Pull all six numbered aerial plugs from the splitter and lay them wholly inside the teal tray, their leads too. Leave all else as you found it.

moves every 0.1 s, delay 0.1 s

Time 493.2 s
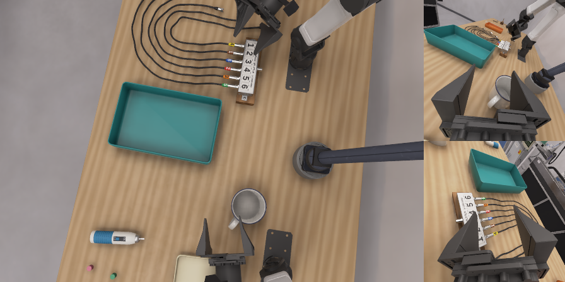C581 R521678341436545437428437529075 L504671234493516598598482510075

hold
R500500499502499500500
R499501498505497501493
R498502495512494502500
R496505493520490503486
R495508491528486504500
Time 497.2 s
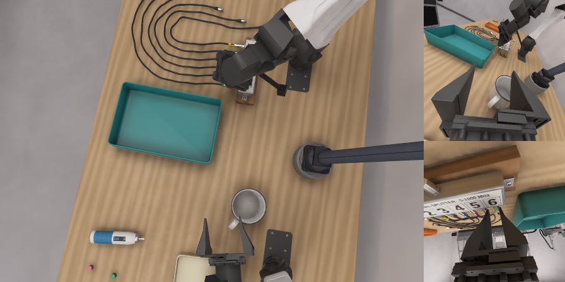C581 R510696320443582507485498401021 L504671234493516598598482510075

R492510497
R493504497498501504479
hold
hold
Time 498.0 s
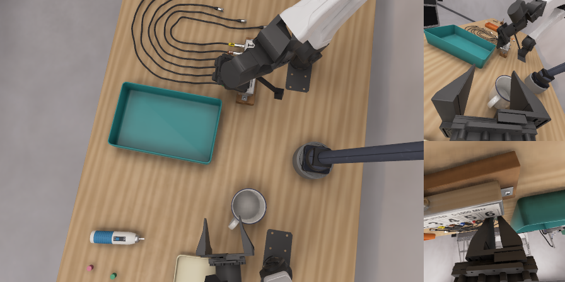C581 R509700320442581506484495401010 L504671234493516598598482510075

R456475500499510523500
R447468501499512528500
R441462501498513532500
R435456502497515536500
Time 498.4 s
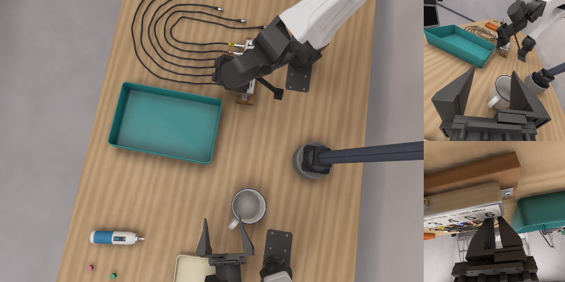C581 R509700320441580507483497402010 L504671234493516598598482510075

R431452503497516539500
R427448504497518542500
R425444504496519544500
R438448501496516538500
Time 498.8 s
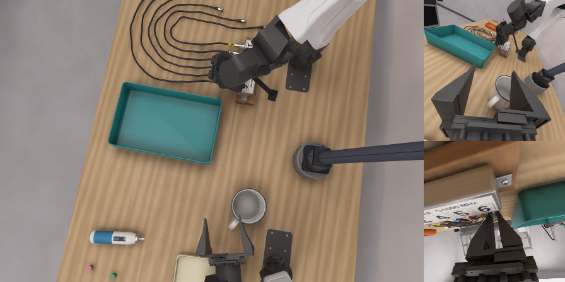C581 R500695321430570512477493403011 L504671234493516598598482510075

R468468502
hold
hold
R494493501
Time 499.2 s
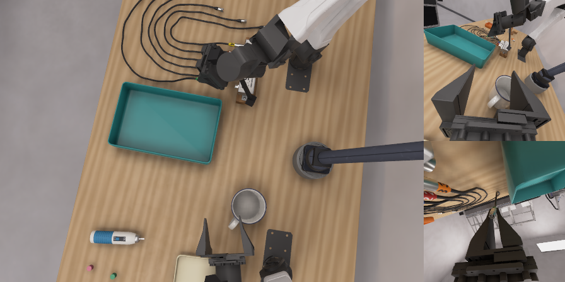C581 R490686321417554517470485406011 L504671234493516598598482510075

hold
R496494500499501503500
R495487498497499504500
R494476496494497505500
R492456490489493508500
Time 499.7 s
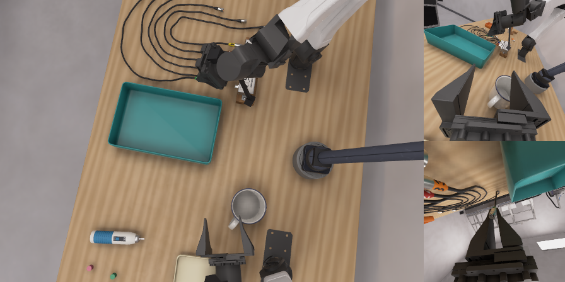C581 R489685321417552518470484406010 L504671234493516598598482510075

R493438484484488510500
R497423480481483510500
R503415477479479510500
R511412474478477510500
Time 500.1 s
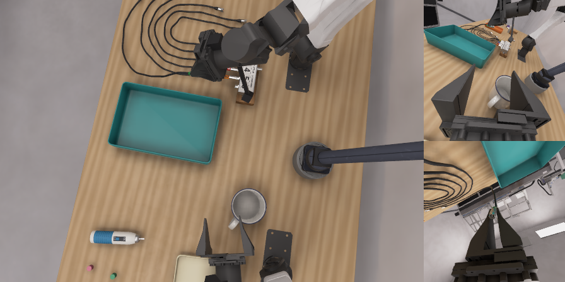C581 R486668319410543507478467408010 L504671234493516598598482510075

R518414471478476509500
R522415468478475508500
R522414466477476508500
R522414466477476508500
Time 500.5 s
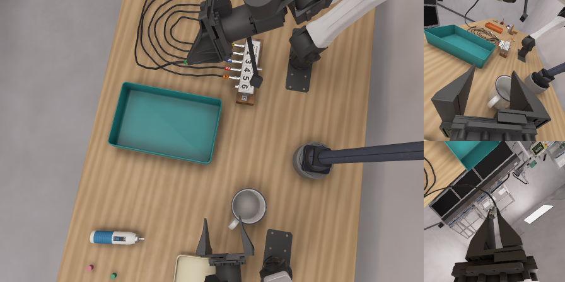C581 R487642315406530485497449414010 L504671234493516598598482510075

R521414466477477508500
R518414468478479508500
R514415468480481507500
R509419469482483505500
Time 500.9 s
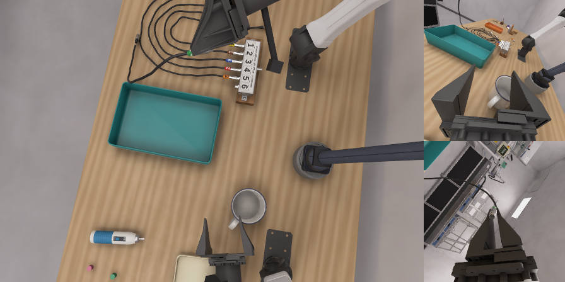C581 R492611306409510460523432430010 L504671234493516598598482510075

R504422470485486503500
R502427470487488501500
R503434470488490498500
R515453473489491493500
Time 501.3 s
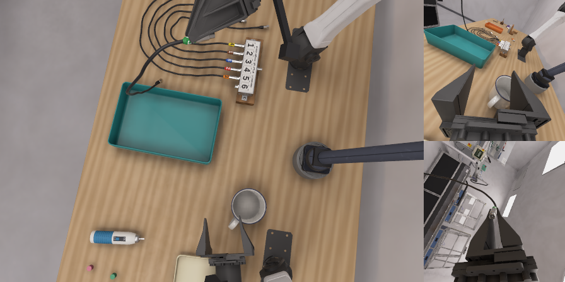C581 R493585298415496447538425446010 L504671234493516598598482510075

R529476478489492488500
R545504486490493483500
R555525493491495480500
R557540498492497479500
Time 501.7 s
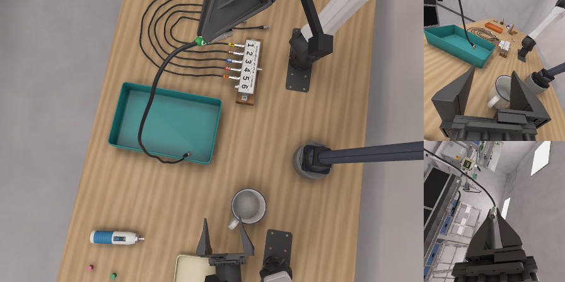C581 R500571290422492438540418459010 L504671234493516598598482510075

R551550500495500479500
R534562503500504481500
R514570506506508484500
R486577509514513488500
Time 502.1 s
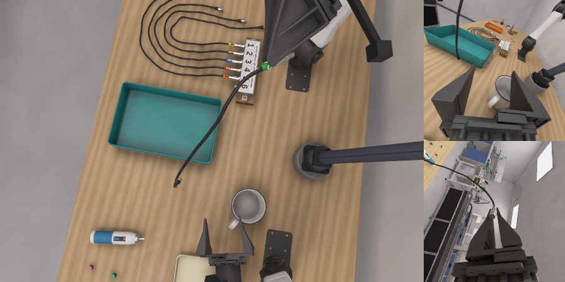C581 R519583288427503432528410466010 L504671234493516598598482510075

R464579511520515493500
R452581511526515495500
R451584509530512496500
R459586506532508494500
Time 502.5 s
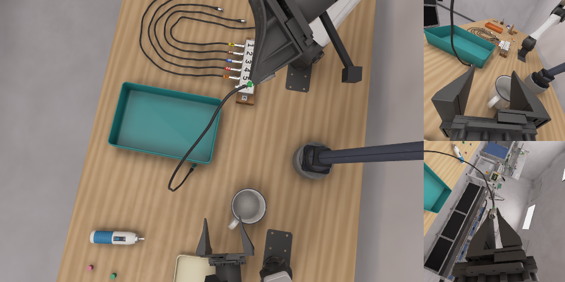C581 R513608290421523444511415449010 L504671234493516598598482510075

R469588505533505490500
R482587505532502485500
R493587507531501480500
R501590509531500475500
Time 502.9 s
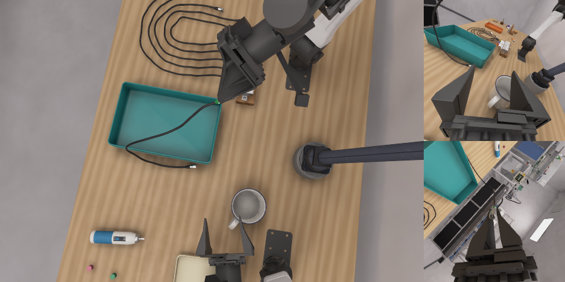C581 R502634290421546459500434425010 L504671234493516598598482510075

R504593511531501471500
R498597514529503470500
R491598517526505470500
R481591520521507474500
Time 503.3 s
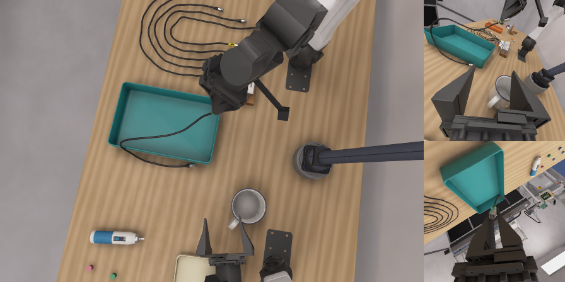C581 R501661290437574477486460410010 L504671234493516598598482510075

R474581520517508478500
R477570516512505484500
R481560509508503489500
R487548504505500494500
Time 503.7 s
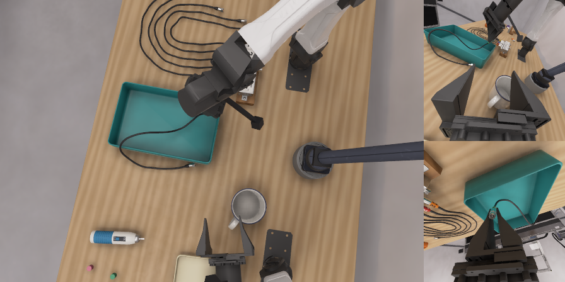C581 R494688297457590500470486406010 L504671234493516598598482510075

R492538500
R493524497
R493513495499498502500
hold
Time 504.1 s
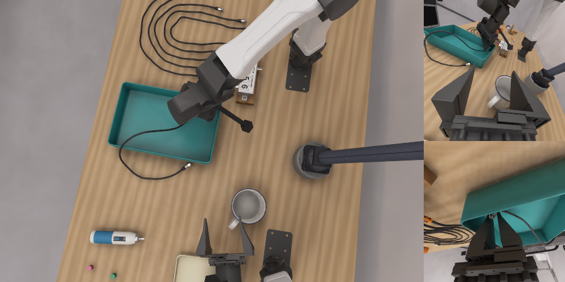C581 R493700299464593506468494405010 L504671234493516598598482510075

hold
R496502498
hold
hold
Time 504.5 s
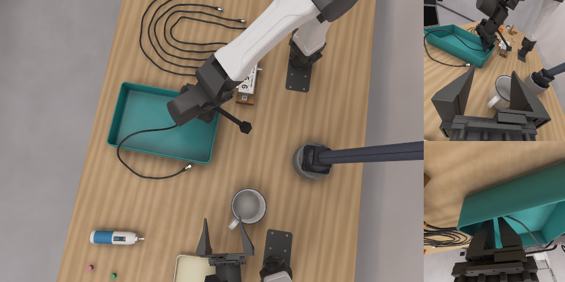C581 R492702298463593505469493405010 L504671234493516598598482510075

R497496498499499503500
R497489498497499505500
R496474497494498510500
R496458495492497514500
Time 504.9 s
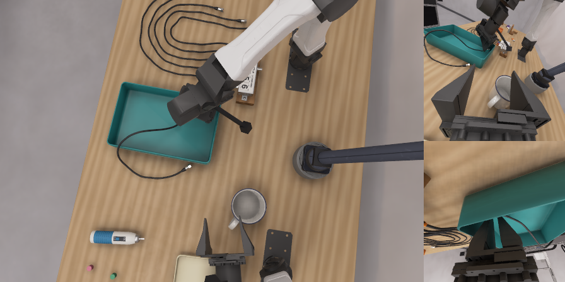C581 R492702298463593505470493405010 L504671234493516598598482510075

R495441492489496519500
R495429491487495522500
R497423490485494524500
R499421491485494525500
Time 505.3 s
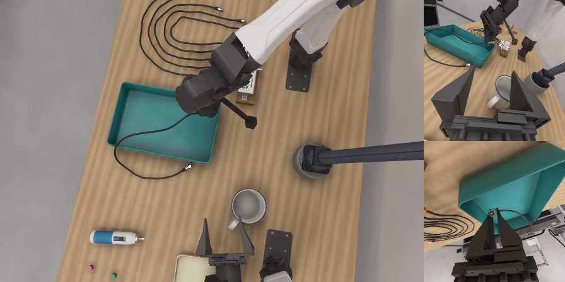C581 R491686296448585494474478406010 L504671234493516598598482510075

R501421491484493524500
R501421492484493524500
R501420490483492522500
R501419488482492522500
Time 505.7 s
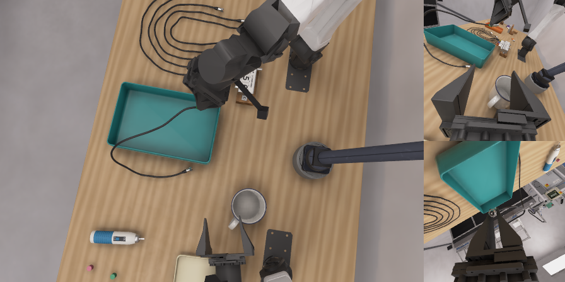C581 R492663295430568479486458410010 L504671234493516598598482510075

R502422487482491520500
R504426488483491518500
R506428488483491516500
R507429489483491514500
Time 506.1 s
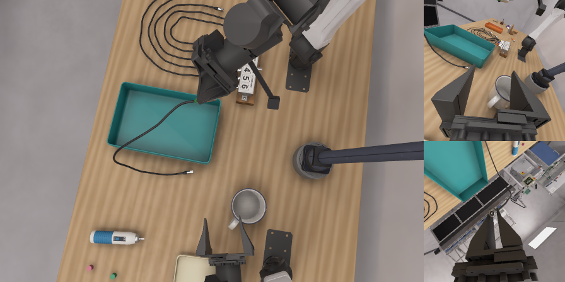C581 R492640293420548464502442418010 L504671234493516598598482510075

R509429490483490513500
R512430491483490513500
R513431491482490512500
R513432491482489511500
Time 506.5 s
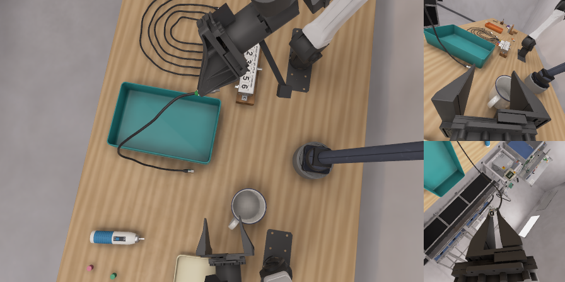C581 R494620291418531452516432429010 L504671234493516598598482510075

R513431492481489511500
R513430493481489511500
R513430493481489511500
R513429492481488511500
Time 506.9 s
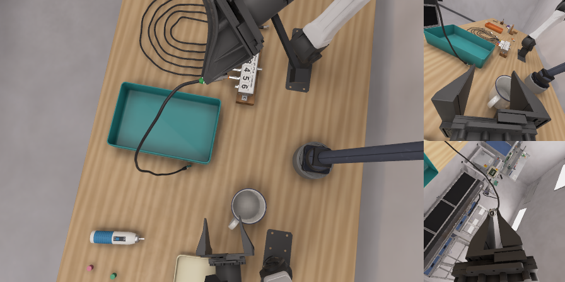C581 R497602290420514442528424442010 L504671234493516598598482510075

R513431492482489511500
R513434492483489510500
R511445493485491509500
R509457494488493507500
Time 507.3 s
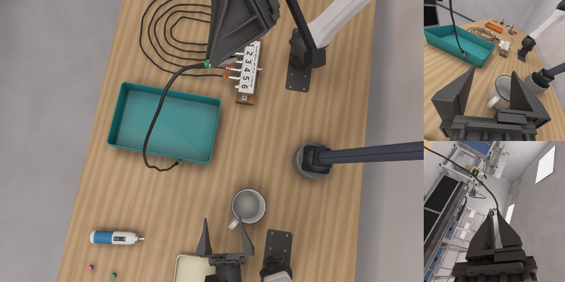C581 R500583289424497435540419457010 L504671234493516598598482510075

R506472495
hold
hold
hold
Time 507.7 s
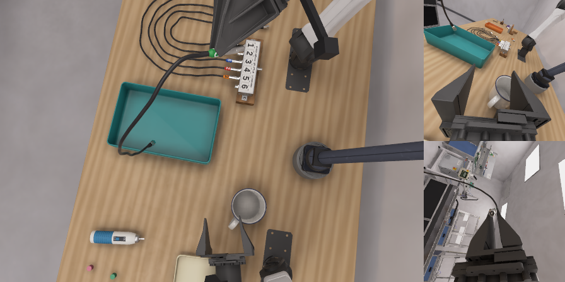C581 R502574288428488432546418466010 L504671234493516598598482510075

hold
hold
hold
hold
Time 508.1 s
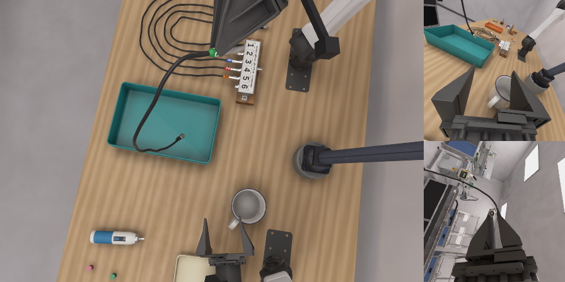C581 R502574288428488431546418466010 L504671234493516598598482510075

hold
hold
hold
hold
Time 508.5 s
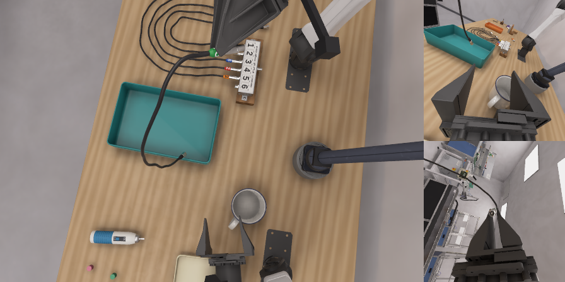C581 R502574288428488431546418466010 L504671234493516598598482510075

hold
hold
hold
hold
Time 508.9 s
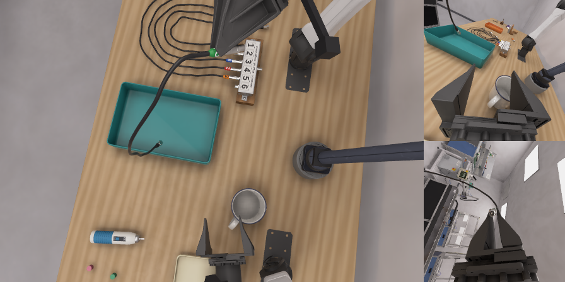C581 R502574288428488431546418466010 L504671234493516598598482510075

hold
hold
hold
hold
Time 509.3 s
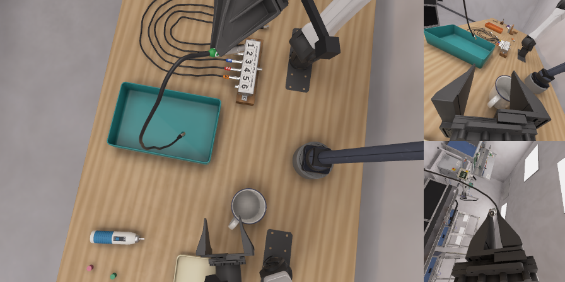C581 R502574288428488431546418467010 L504671234493516598598482510075

hold
hold
hold
hold
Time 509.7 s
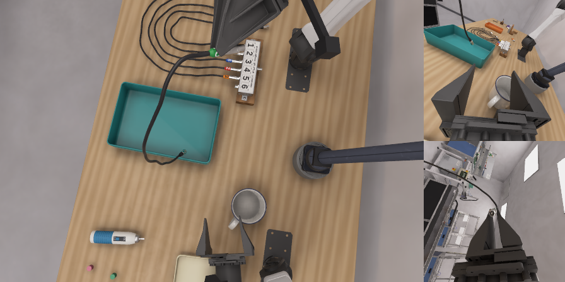C581 R502574288428488431546418467010 L504671234493516598598482510075

hold
hold
hold
hold
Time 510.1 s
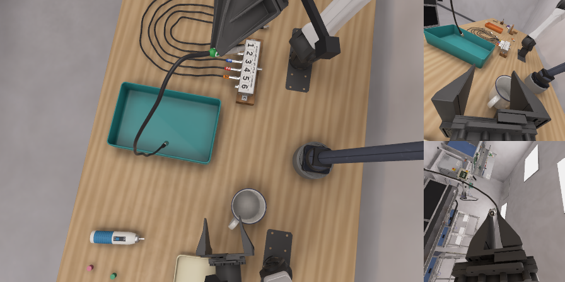C581 R502574288428488431546418467010 L504671234493516598598482510075

hold
hold
hold
hold
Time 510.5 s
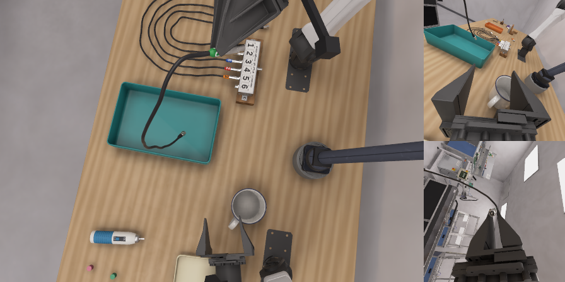C581 R502574288428488431546418467010 L504671234493516598598482510075

hold
hold
hold
hold
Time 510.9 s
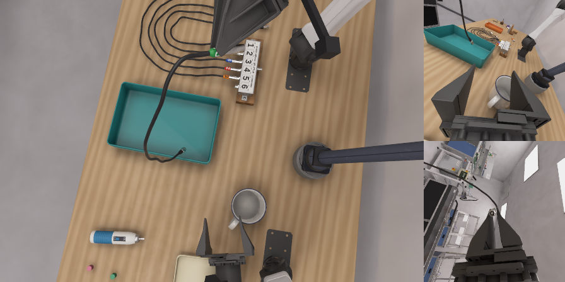C581 R502574288428488431546418467010 L504671234493516598598482510075

hold
hold
hold
hold
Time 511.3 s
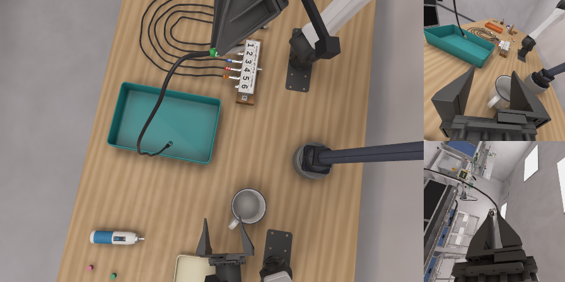C581 R502574288428488431546418467010 L504671234493516598598482510075

hold
hold
hold
hold
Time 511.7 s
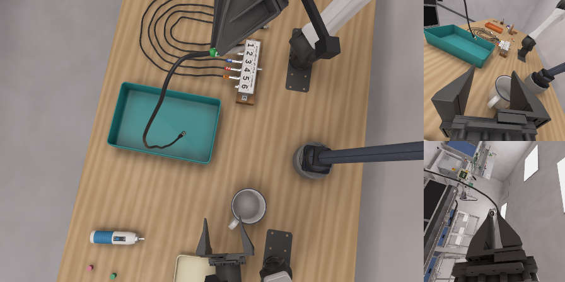C581 R502574288428488431546418467010 L504671234493516598598482510075

hold
hold
hold
hold
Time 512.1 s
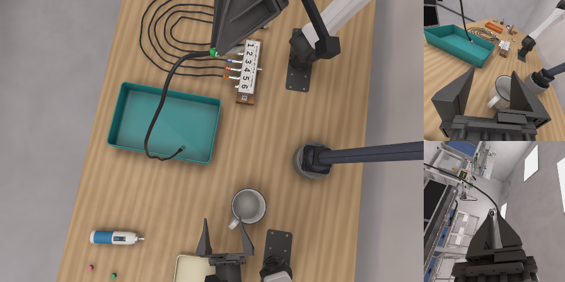C581 R502574288428488431546418467010 L504671234493516598598482510075

hold
hold
hold
hold
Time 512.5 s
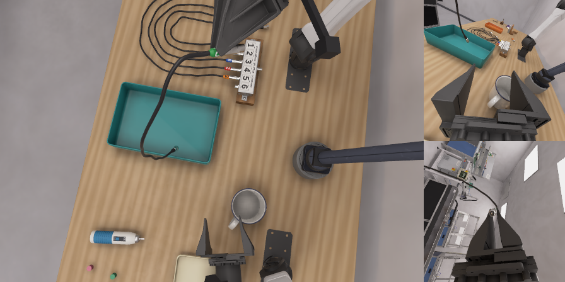C581 R502574288428488431546418467010 L504671234493516598598482510075

hold
hold
hold
hold
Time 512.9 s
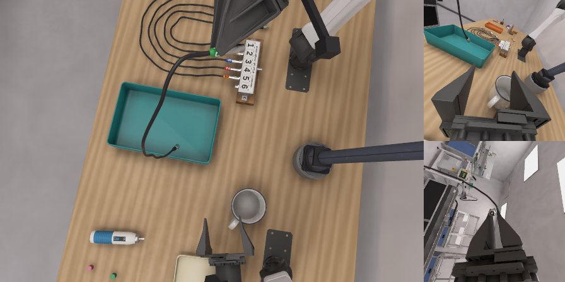C581 R502574288428488431546418467010 L504671234493516598598482510075

hold
hold
hold
hold
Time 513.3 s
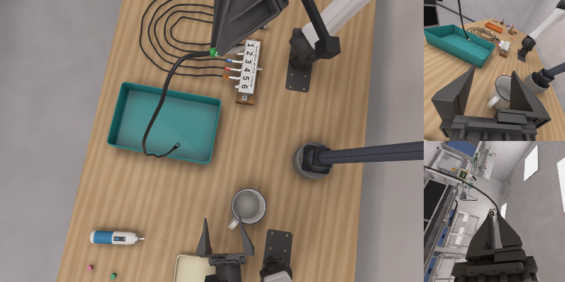C581 R502574288428488431546418467010 L504671234493516598598482510075

hold
hold
hold
hold
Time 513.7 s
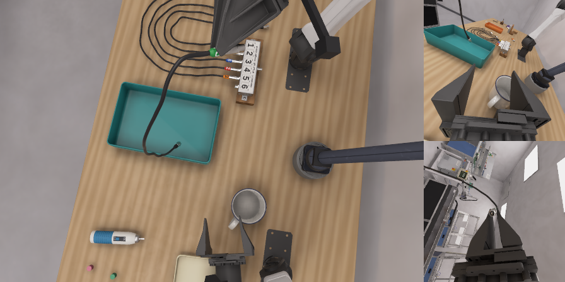C581 R502574288428488431546418467010 L504671234493516598598482510075

hold
hold
hold
hold
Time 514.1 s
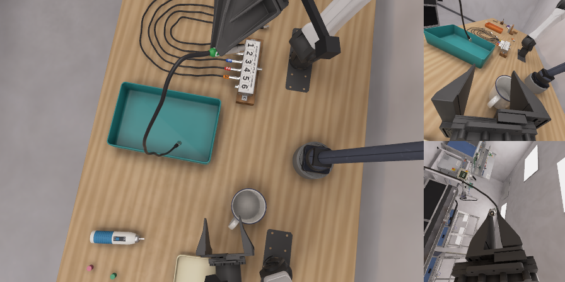C581 R502574288428488431546418467010 L504671234493516598598482510075

hold
hold
hold
hold
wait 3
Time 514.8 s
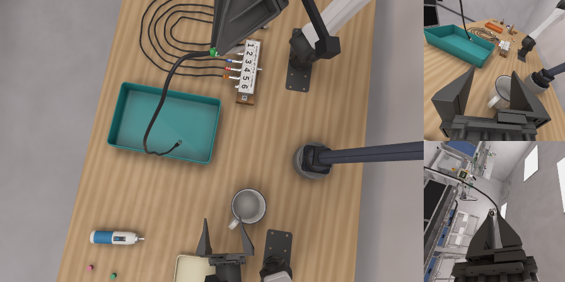C581 R502574288428488431546418467010 L504671234493516598598482510075

hold
hold
hold
hold
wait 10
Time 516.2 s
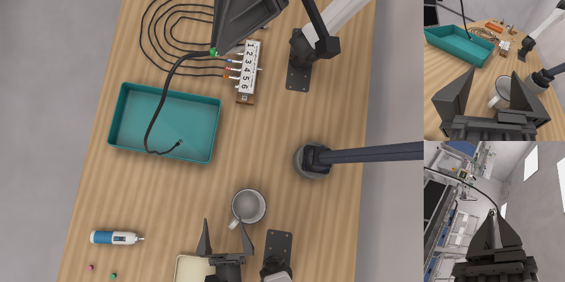C581 R502574288428488431546418467010 L504671234493516598598482510075

hold
hold
hold
hold
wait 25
